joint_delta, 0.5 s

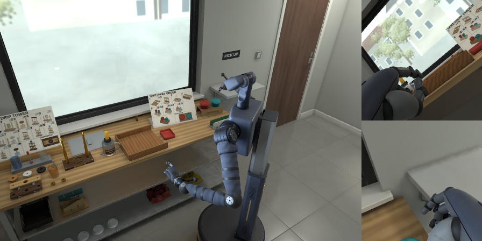R joints 1 62 36 71 42 -61 59, 460 -790 1043, 58 9 -81, 15 -99 0, 39, tips 15 10 124, 15 84 125, 6 43 74, -10 40 66, -21 39 60. L joints -33 34 5 111 -38 23 64, 417 264 863, 67 -34 -66, -56 36 -75, 0, tips 33 -78 94, 28 -110 121, 6 -40 64, -10 -37 59, -22 -38 54. Torso joints 740. Base. Camera -245 1372 2041, 39 -76 -51, -89 -46 1

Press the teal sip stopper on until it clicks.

R491509528484517495471501t500499500i500500500m500500499r500500500l500501499 Lt500501501i500500500m500500500r500500500l500500500 B500500500
